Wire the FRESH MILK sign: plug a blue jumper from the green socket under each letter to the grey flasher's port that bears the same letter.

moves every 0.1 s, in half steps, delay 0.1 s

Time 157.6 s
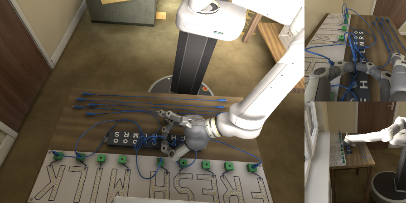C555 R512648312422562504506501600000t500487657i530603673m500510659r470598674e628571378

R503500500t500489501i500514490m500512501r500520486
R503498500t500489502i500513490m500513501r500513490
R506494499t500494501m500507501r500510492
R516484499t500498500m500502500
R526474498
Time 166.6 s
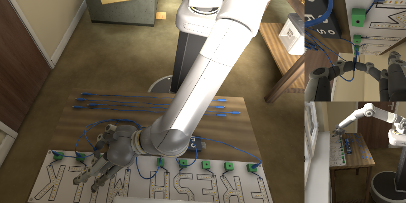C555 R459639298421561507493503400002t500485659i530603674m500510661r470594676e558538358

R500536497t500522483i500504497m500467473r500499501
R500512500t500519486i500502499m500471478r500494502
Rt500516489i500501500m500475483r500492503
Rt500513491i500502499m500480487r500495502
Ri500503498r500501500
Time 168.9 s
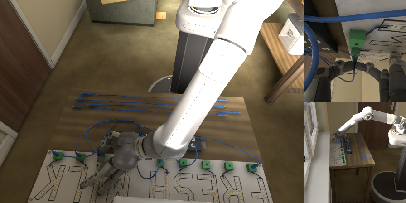C555 R459648298420560507494503400002t500485659i530605672m500510661r470594677e559545356

hold
R500508500
R500510500
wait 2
R500504500t500519487m500471478
R500502500t500507496i500501499m500489494
R500500500t500499500i500501500m500501500
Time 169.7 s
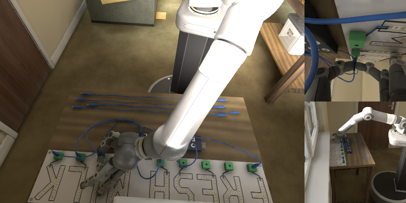C555 R459648298420560507494503400002t500485659i530605672m500510661r470594676e559545356

R498498499t500498500m500502500
R497492500t500496500i500502499m500504500
R494488501t500495500m500505500
R489490502t500496499i500510493m500507499r500515492
R484496501t500498499i500514490m500505499r500520489
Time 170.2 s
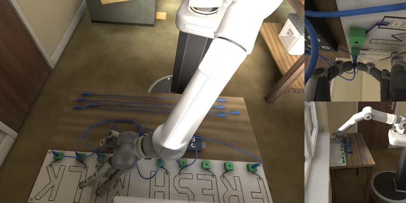C555 R458647298420560507494503400010t500481659i530606672m500514661r470594676e558544356

R490500500t500500499m500503499r500522486
Ri500510492r500517488
Ri500507494r500512491
R500500500i500506495
Rt500505500m500496500r500504497
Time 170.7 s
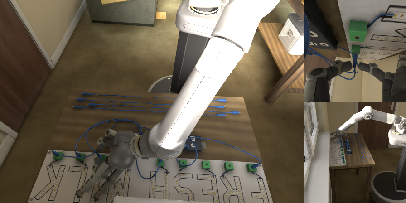C555 R457647298420560507494503400015t500480658i530622660m500518660r470622659e557544356

R499498502m500495500
Rt500505500m500495500
Rt500504500m500495500
R500502500t500504500m500495500
R500504500t500503497m500494496
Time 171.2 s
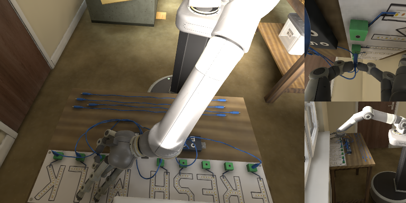C555 R456646298420560507494503400005t500485658i530624658m500513660r470625657e557544356

R500506500t500511492i500498502m500481487r500496503
R500508500t500518486i500494505m500470476r500493506
R500510500t500522484i500490508m500466473r500492507
R500512500t500521486i500491507m500466475r500492506
R502514501i500492506m500467475r500492506
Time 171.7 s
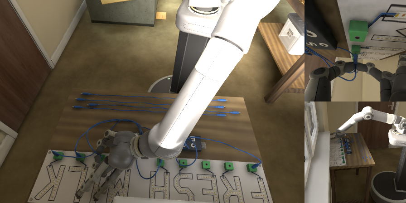C555 R456647298420560507494502400000t500487656i530617664m500511658r470618663e557545356

R502516501i500492505r500492506
R502518501i500492505r500492505
R502522501i500493505r500493505
R502524501i500492505r500496502
Ri500495503r500496502
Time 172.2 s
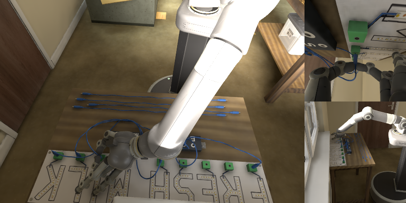C555 R456648298420560507494502400000t500487656i530606671m500511658r470607671e557546356

Ri500500499r500499500
Ri500501499r500497502
Ri500498501r500496502
R502514501t500520487i500496502m500468476
R502510501t500513491i500503498m500476484r500503498
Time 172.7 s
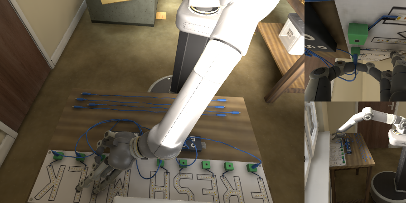C555 R456648298420560506494502400000t500487656i530602673m500511658r470601674e557546356

R502504501t500500498i500514491m500495496r500514491
R502502501t500490502i500516490m500509502r500520486
R502500501t500489502i500516489m500512502r500519486
R504498501t500489503i500513490m500513503r500513490
R508492499t500494501m500507501
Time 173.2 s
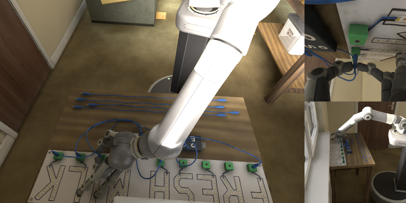C555 R456648298421560507494503400016t500479657i530618663m500518659r470620661e557545356

R516484499t500498500m500502500
R526476498i500502498m500499500
R533462499t500501500
R533452499
R527450497i500502498
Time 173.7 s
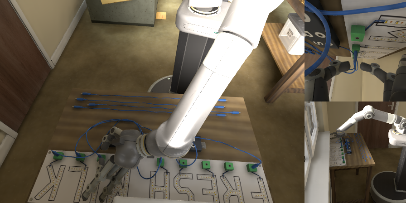C555 R463641298420560506494502400023t500476657i530623659m500522660r470625657e563538358

R517454500501502498500
R503462507499514494500
R487468515498528489500
R474474523494540481500
R467478533490550476500
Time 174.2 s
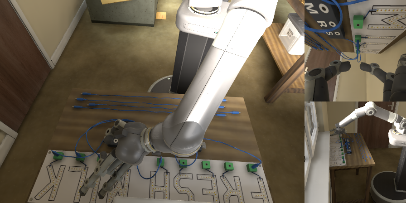C555 R464630300426565516480502402022t500476658i530622659m500522660r470625657e556532361

R464482541487554474500
R462488544486556475500
R459490544482556477500
R458492546479556478500
R459494547477556481500
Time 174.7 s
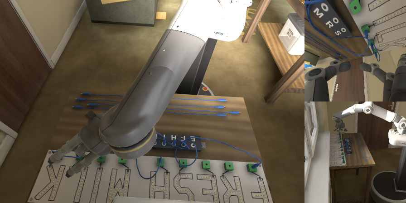C555 R456627310454581535438499422022t500476658i530622659m500522660r470625657e539534363

R461498548477556484500
R462498547475554487500
R462500547472554490500
R464502548471556492500
R467502547469554495500
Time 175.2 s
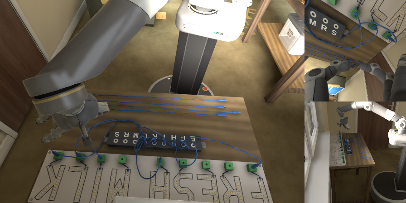C555 R446626323485594530406496465022t500476658i530622659m500522660r470625657e522531371

R468504546470554501500
R472504544472554502500
R471508541471554506500
R471510541471554509500
R476510542472554512500
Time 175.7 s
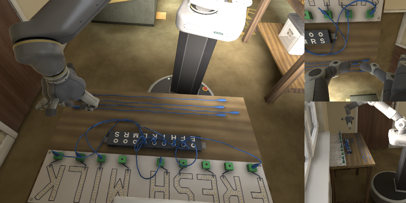C555 R437628336494600505404493525022t500476658i530622659m500522660r470625657e516517384

R477512535474554516500
R479514534477554518500
R483516532481552521500
R483520532481552523500
R483522527483554527500
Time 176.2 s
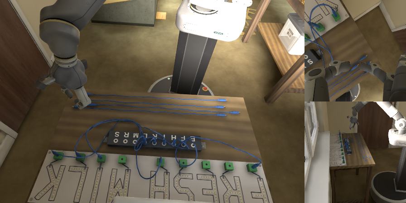C555 R431632345478597491428490568022t500476658i530622659m500522660r470625657e521510387

R486526524488554528500
R488528521492554529500
R488532516494552530500
R489536512498550530500e584596408
R491542509502546528500e581618410
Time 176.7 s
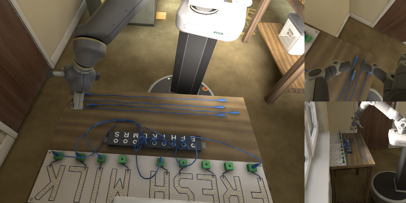C555 R426639352450587498475488596022t500476658i530622659m500522660r470625657e535518373

R495548504503540524500e570628425
R496552502503526517500e542604451
R499552502e513568475
R499536502e500532490
hold
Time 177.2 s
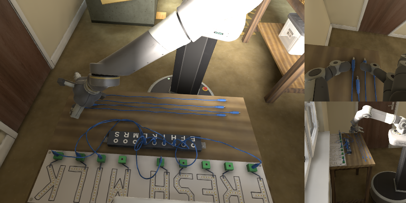C555 R424652355438577516508485599022t500476658i530622659m500522660r470625657e548544357

hold
hold
R500510500t500502500i500502498m500497500
R500520500500498500500t500504500m500495500
R500522500t500504500m500495500
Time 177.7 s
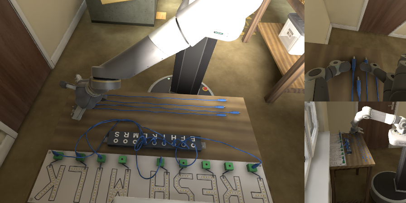C555 R424655355438577516507485599021t500477658i530622659m500521660r470625657e548547356

R500518500t500504500m500495500
R500510500t500503500m500495500
R500506500t500503500m500495500
Rt500503500m500495500
R502504501t500504500m500495500
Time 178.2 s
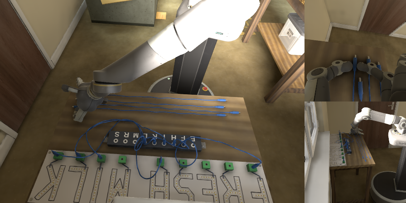C555 R424658354438577515506485599008t500482658i530621660m500513660r470625657e547548356

Rt500504500m500495500
Rt500504500m500499500
R499502502t500503498m500493496
R499498502t500511493i500499500m500479486r500496503
R499488502t500519487i500496503m500468474r500493506
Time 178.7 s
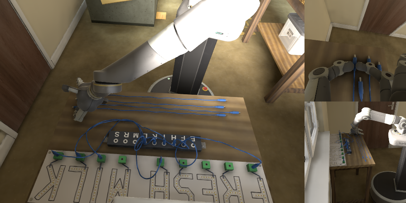C555 R424658354438577515506485599003t500484658i530621660m500511661r470625657e547548356

R500478500t500520485i500493506m500467472r500492507
R500470500t500519487i500492506m500469477r500492506
R500466500t500517489i500491506m500474482r500492506
R500468500t500514491i500492505m500479487r500492506
R502472501t500512492m500481489r500492505
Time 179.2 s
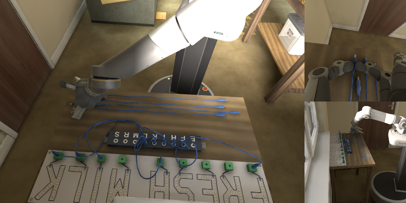C555 R424652355438577515506485599003t500484659i530610669m500510660r470614666e548544357

R502484501i500496502r500492505
R500496500i500496502r500495503
Ri500496502r500495503
Ri500496502m500481488r500495503
R500496497
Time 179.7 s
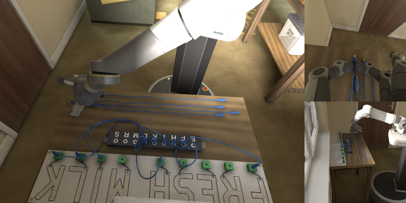C555 R424648355438577515506485599003t500484659i530602673m500510661r470605672e549542358

R504474488500500497500
R513452475498502489500i500497501r500499500
R533434460496504478500t500514490m500480486
R553430449494506464500
R574438444493506454500t500516489i500497501m500476483r500498501
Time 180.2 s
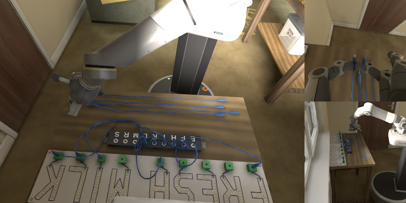C555 R428639349445582515506486599003t500484659i530597675m500510661r470600674e550534360

R585450445492506448500t500518487m500473480r500497501
R588466447492506445500t500520485m500470477
R586478451492504445500t500522483m500467473r500497501
R584486454490504444500t500524481m500465470r500497501
R582494457490504444500
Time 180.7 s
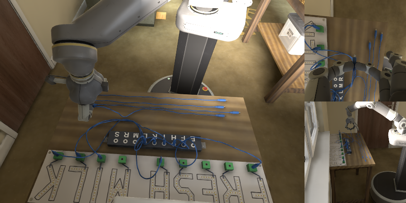C555 R454627333493599509506491599003t500484659i530595676m500510661r470596676e538521370

R575500460490504444500
R569508461490504444500
R564516464490502444500
R559522468490502444500
R551528470491502443500
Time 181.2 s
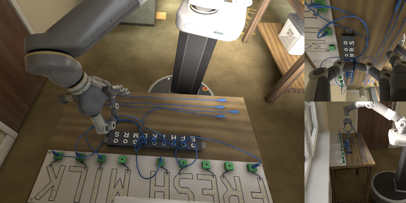C555 R475628322543590501506496600002t500484659i530595676m500510661r470595676e520530372

R542534471490500444500
R533542474490500449500
R527548480491502454500
R516552487495502469500
R506548492
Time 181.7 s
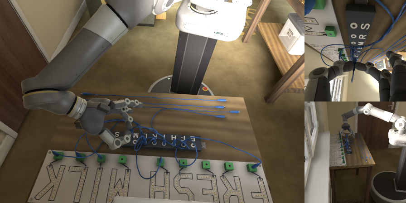C555 R485638315578563495506501600002t500484659i530595676m500510661r470595676e501556374

R502530497498500496500t500523482m500466472
Rt500521484i500498501m500469476r500499501
Rt500518487i500494502m500473481r500495502
Rt500515489i500493503m500478485r500493503
Rt500513491i500496501m500482488r500496501
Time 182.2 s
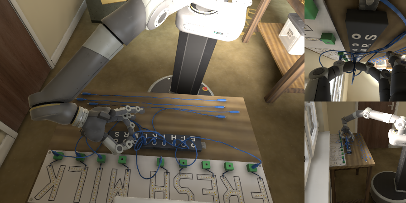C555 R486643314580560494506502600002t500484659i530591677m500510661r470592677e500561374

R501508498498502499500i500501500r500501500
R501514498i500504499r500504499
R503516500
R500512500t500513492i500503499m500480487r500502499
R500510500
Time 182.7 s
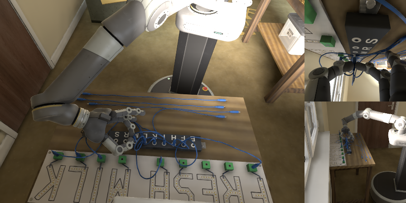C555 R486646314580559493507502600003t500484659i530593677m500510661r470593677e500563374

R500508500
R500506500
R500504500
R500504500
R500504500t500516490i500501499m500476484r500501499
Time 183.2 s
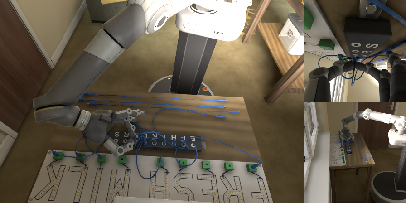C555 R486648314580559493507502600002t500484659i530594677m500510661r470593677e500564374

R500504500t500518488m500473481
R500506500t500520486m500470477
Rt500522484m500467474
R500506503t500524482m500465470
R502508501t500525482m500463469
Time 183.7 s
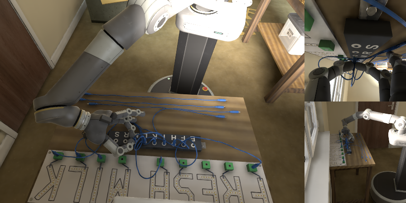C555 R486648314580559493507502600002t500484659i530594676m500510661r470594676e500564374

Rt500525481
hold
hold
R499504502t500524483i500503499m500466472r500503499
R499502502t500514490i500513493m500481485r500515493
R500500503t500501497i500521488m500500496r500519490
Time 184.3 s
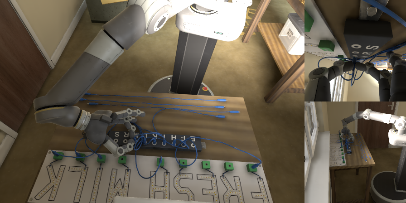C555 R486648314580559493507503600002t500484660i530595676m500509661r470595676e500564374

R502498501t500497499i500526483m500508499r500521487
R503494500t500496498m500509499r500516489
R506488499t500496499i500511491m500509501r500513490
R511492498t500498500m500504501
R512496496m500500501
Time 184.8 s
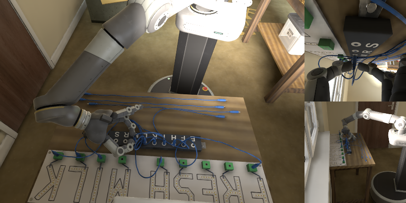C555 R487647314580559493507502600013t500481657i530623658m500517660r470621660e500562374

R510500497m500499500
hold
hold
hold
R498498499t500505500m500495500
hold
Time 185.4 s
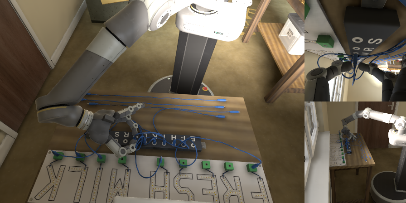C555 R489647313580559493507502600014t500480658i530625657m500518660r470625657e501561373

R499500502m500495500
Rt500504500m500495500
R500502500t500499500m500495500
R500504500t500507495i500497503m500487492r500498502
R500506500t500516489i500493506m500474481r500495505
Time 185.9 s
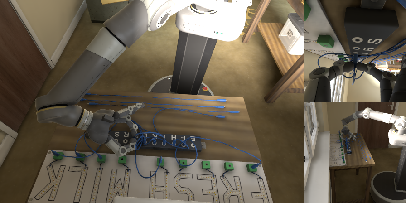C555 R488647313580559493507502600004t500484658i530625657m500512661r470625657e501561373

R503508500t500524484i500493506m500466472r500492506
R503510500i500492506r500492507
R500514500t500522485i500492506r500492506
R499514502t500522485i500492506m500465472r500492506
R499514502i500492505r500492506
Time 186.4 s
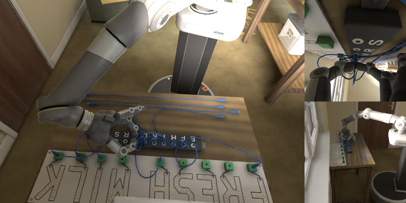C555 R489648313580559493507503600001t500487657i530616664m500511660r470616664e501562373

R499516502i500492505r500492505
R499518502i500492505r500493504
Ri500492505r500497502
Ri500492505r500495502
hold
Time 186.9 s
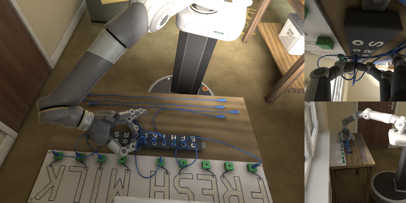C555 R489648313580559493507503600001t500487657i530603673m500512660r470606671e501562373

hold
Ri500499500r500495502
Rr500494503
Rt500521485m500465473
R500512503t500514490i500507496m500474481r500505498
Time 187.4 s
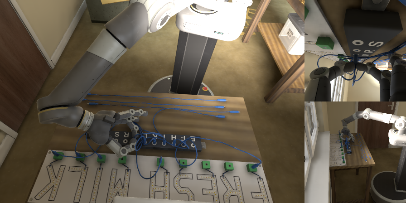C555 R489648313580559493507503600001t500487657i530598675m500512660r470596676e501562373

R500506503t500500498i500516490m500493494r500518489
R500502503t500490502i500516490m500508500r500521487
R500500500t500489502i500516489m500511501r500519488
R497498500t500489502i500513490m500513502r500515489
R493494500t500494500i500510492m500507501
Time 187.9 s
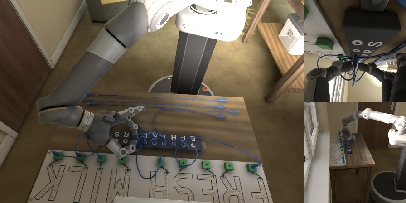C555 R489648313580559493507502600019t500478658i530618662m500520660r470620661e501562373

R484486501t500498499m500502500
R476476503
R469462503t500501500
R466452503
R472452502
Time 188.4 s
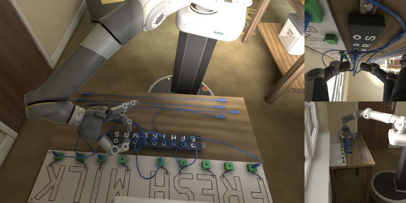C555 R482639314580560493507502600023t500476657i530624657m500522660r470625657e498562376

R484456501
R513460509502500501500
R541464514503500502500
R562470519502500504500
R574480523504498505500
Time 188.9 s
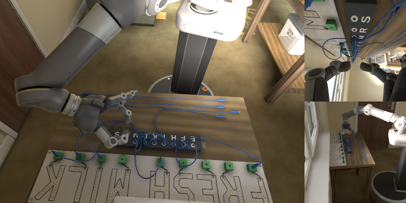C555 R486630316579560493507501600023t500476658i530624657m500522660r470625657e501551376

R578484525505498506500
R591488527505498506500
R606492533505500506500
R618496537505500506500
R624500539507498507500
